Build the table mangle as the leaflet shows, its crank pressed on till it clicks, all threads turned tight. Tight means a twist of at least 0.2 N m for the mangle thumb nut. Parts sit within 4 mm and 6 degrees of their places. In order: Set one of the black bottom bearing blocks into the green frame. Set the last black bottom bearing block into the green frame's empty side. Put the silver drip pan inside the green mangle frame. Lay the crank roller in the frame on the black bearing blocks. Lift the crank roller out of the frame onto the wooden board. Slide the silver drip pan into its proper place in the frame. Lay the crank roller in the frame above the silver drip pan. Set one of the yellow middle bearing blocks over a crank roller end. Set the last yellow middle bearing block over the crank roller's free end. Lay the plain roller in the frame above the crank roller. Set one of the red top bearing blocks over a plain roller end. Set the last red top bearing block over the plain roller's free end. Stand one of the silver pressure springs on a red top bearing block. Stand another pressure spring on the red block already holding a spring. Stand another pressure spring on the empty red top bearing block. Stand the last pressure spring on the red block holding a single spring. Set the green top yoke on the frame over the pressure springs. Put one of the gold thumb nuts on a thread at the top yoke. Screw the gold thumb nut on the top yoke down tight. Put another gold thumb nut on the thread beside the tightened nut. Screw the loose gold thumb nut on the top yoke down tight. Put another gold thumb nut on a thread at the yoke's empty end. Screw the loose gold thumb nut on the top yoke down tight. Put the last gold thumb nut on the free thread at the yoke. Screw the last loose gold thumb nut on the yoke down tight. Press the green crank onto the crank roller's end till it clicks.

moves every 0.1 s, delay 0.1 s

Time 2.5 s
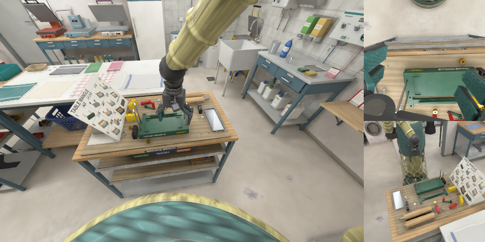C544 R495602357500600500401500515112e553460292

hold
R500495500
R500487500
R500477499
R500470499
R500471500
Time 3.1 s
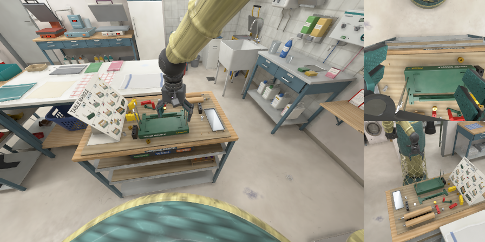C544 R495595357500600500401500515112e554459289

R500479500
R499488500
R499495500
hold
hold
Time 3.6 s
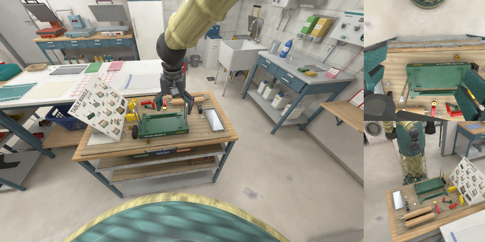C544 R495587357500600500401500515112e557456284

hold
R500500500 B500500502
B500500507
B500500515
B500500524
B500500531
R499500500 B500500538
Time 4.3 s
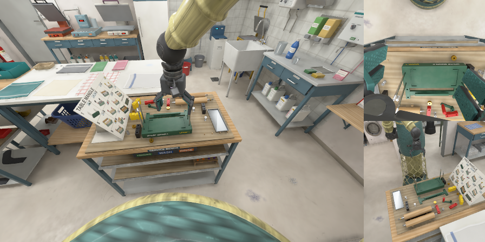C544 R495587357500600500401500515112e557456284

R499500500 B500500545
B500500551
B500500557
R499500500 B500500563
B500500568
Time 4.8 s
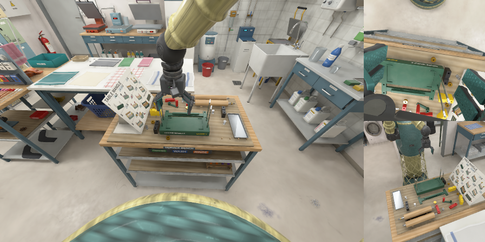C544 R494587357500600500401500515112e557456284

B500500572
R499500500 B500500576
B500500579
B500500581
B500500583
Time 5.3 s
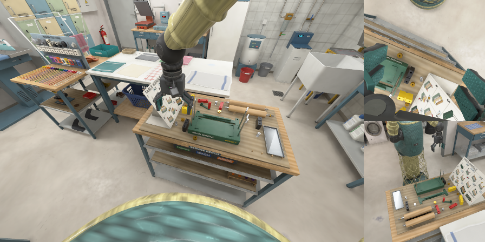C544 R494587357500600500401500515112e557456284

B500500585
B500500585
B500500584
R499499499 B500500583
B500500581
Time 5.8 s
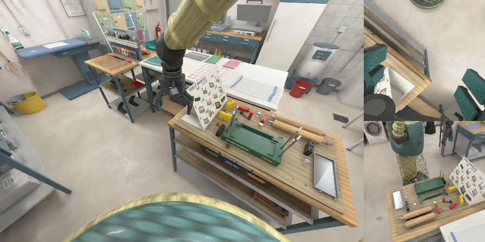C544 R494587357501600500401501515112e557456284

B500500578
R500500500 B500500575
B500500571
B500500567
B500500562
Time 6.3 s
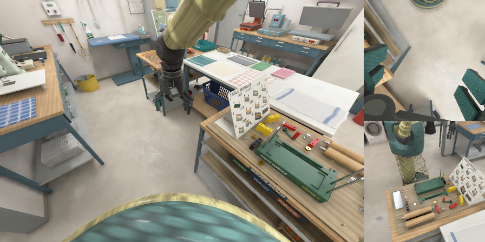C544 R494587357501600500401501515112e557456284

R501500500 B500500556
B500500550
B500500544
B500500537
B500500529
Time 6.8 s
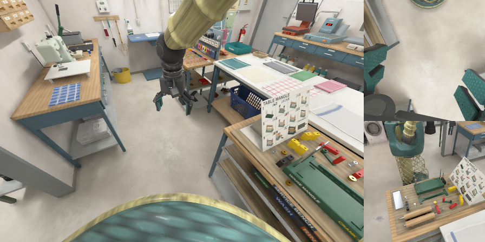C544 R494587357501600500401501515112e557456284

B500500522
R501500499 B500500514
R502500499 B500500507
B506500501
B518500499
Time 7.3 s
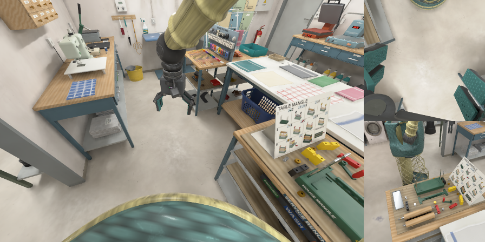C544 R495587357501600500401501515112e557456284

R500501503 B532500499
B544500500
B553500500
B558500500
B559500500
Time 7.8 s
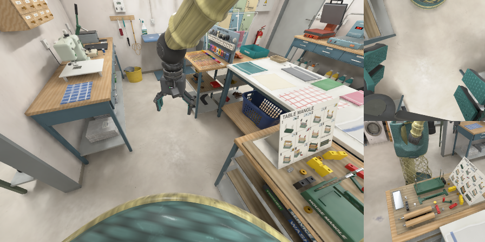C544 R495587357500600500401500515112e557456284

B557500500
B551500500
B540500500
B527500500
B512500499
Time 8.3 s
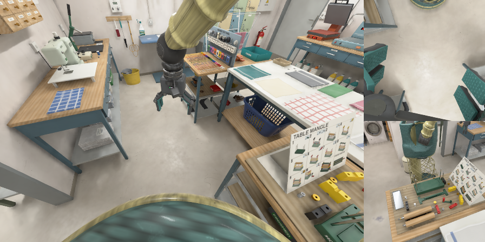C545 R495587357500600500401500515112e557456283

B503500496
B501500489
B501500480
B501500472
R501500500 B501500464
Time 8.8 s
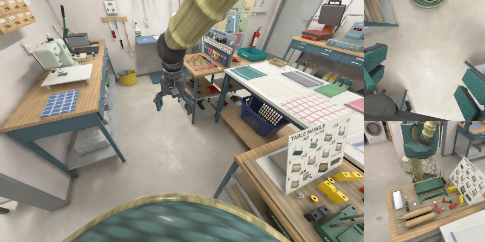C544 R495587357501600500401501515112e557456284

B502500456
R501499499 B503500449
B503500442
B503500436
B504500431
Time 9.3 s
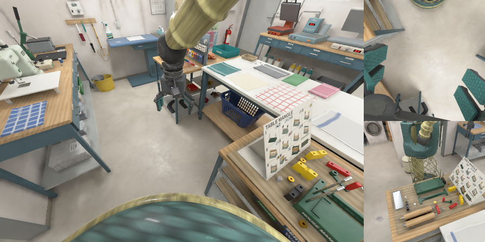C545 R495587357500600500401500515112e558456283

B504500427
R501500500 B505500423
B505500420
B505499417
B505499416
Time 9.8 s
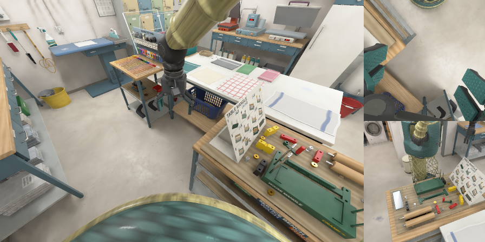C544 R495587357500600500401500515112e558456283

B505499417
B504499418
B504499419
B505499422
B505499425
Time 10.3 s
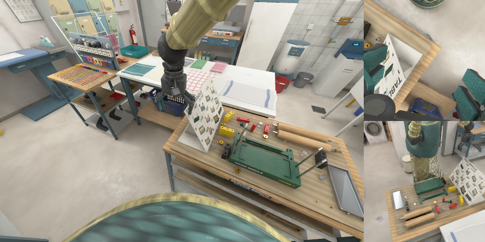C544 R495587357500600500401500515112e558456284

B504500429
R499500500 B504500434
B503500440
B503500446
R499500500 B503500453
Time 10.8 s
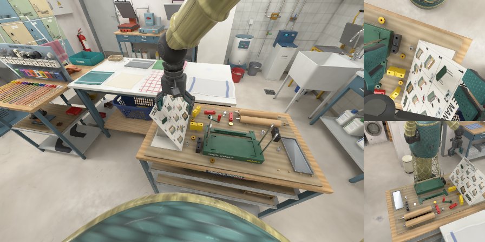C544 R495587357500600500401500515112e558456284

B502500460
B501500468
B501500477
R498500500 B501500485
hold
